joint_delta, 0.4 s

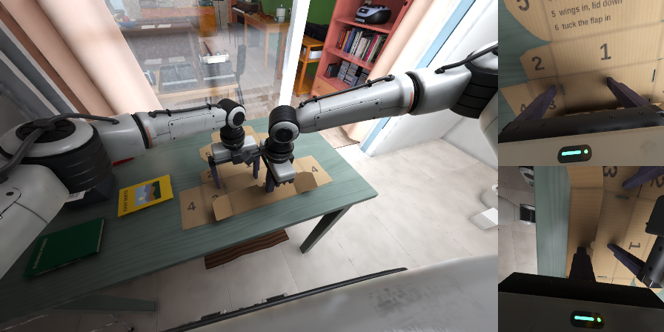R joints 103 35 -117 109 91 -67 -24, 431 -146 837, 6 0 -100, 99 10 6, 0. L joints 87 -5 -104 56 98 -79 66, 505 -49 815, -5 -1 -100, 12 -99 0, 128. Torso joints 330. Base. Head -12 49. Camera 142 -16 1297, 65 -14 -75, -21 -98 0

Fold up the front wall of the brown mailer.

R484494495481486512496500 L480493498480509499472501 T498 E500500
